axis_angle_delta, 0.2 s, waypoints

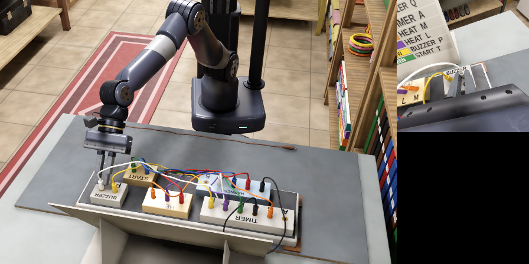R 688 -336 216, 69 -16 -70, -22 -98 1, 11. Base. Camera 1468 -109 1022, -77 2 -64, 2 100 1

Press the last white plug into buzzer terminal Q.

position: 0.0 0.0 -0.2; rotation: 0.37 0.93 0.08 1.4; gripper: 0.0
base: 0.0 0.0 0.0
